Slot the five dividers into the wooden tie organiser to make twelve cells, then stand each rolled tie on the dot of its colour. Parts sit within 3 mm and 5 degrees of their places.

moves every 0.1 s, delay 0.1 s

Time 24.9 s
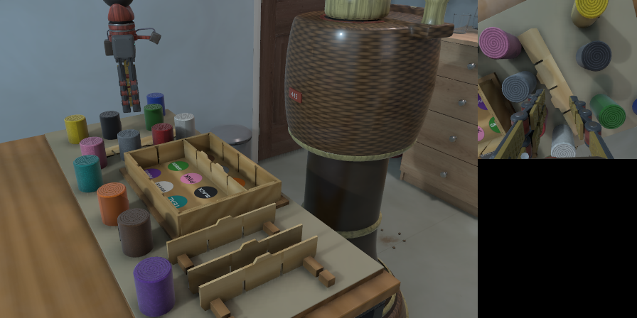C526 R428586511500600499487501599043e489431518

R501498499500554500500
R501498500500555500500
R501498500500555500500
R501498500500554500500
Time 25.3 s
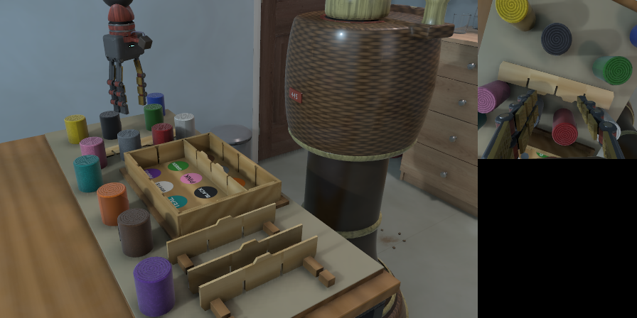C526 R428586511500600500562500579064e489431518

R501498500500554500500
R501498500500554500500
R501498499500554500500
R502498499500555500500
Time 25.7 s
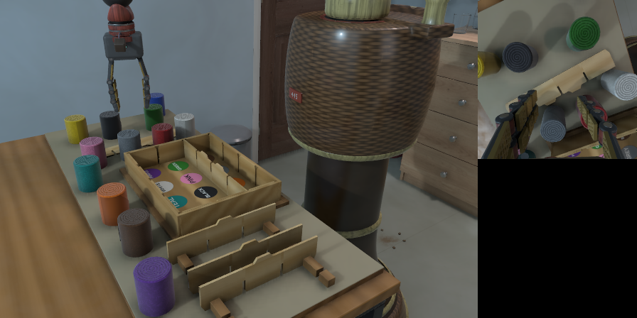C526 R428586511500600500599500512064e489431518

R502499500500555501500
R502499500500552501500
R501502500500540500500
R501505499500526500500
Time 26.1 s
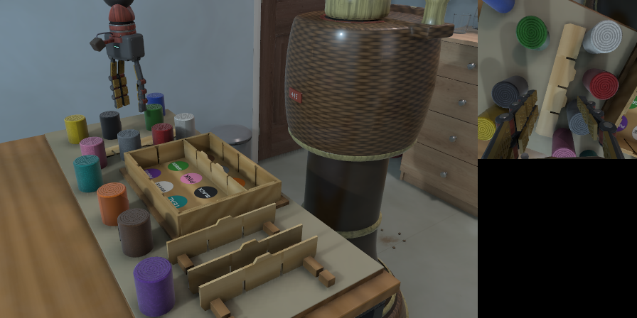C526 R428587510499600500580501440064e489431518

R501510500500517500500
R501513500500512500500
R502518500500506500500
R502522499
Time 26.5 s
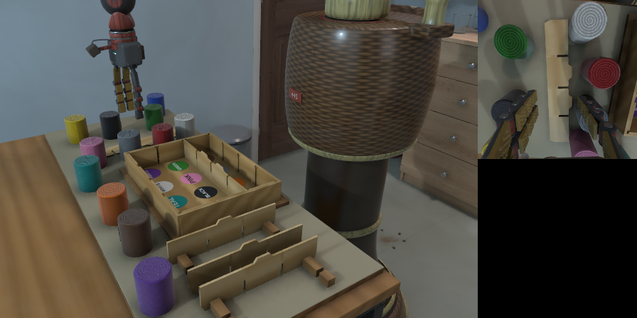C526 R428592510500600500564500423064e487435517

R502524499
R501524500
R501520500
R501515500
